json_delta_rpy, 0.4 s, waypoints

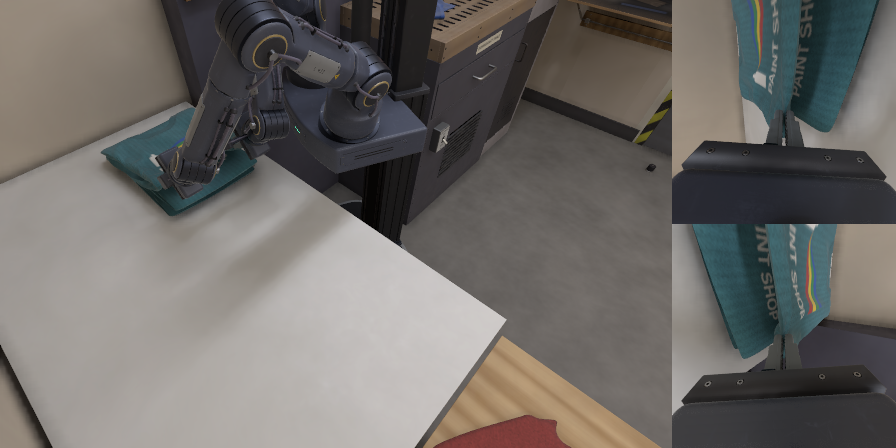R 348 37 101, 32 -70 -63, 27 -57 77, 3. L 531 120 101, 33 -70 -63, -26 57 -78, 4. Base. Camera 417 948 756, -25 -61 -75, -93 37 0

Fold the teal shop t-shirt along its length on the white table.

{"right": {"position": {"x": -2.9, "y": 5.9, "z": -8.2}, "rotation": {"roll": 0.5, "pitch": -0.2, "yaw": 0.2}, "grip": 0.00}, "left": {"position": {"x": -2.8, "y": 6.2, "z": -8.5}, "rotation": {"roll": 0.3, "pitch": 0.1, "yaw": 0.1}, "grip": 0.00}, "base": {"forward": 0.0, "left": -0.1, "turn_left": 0.0}}
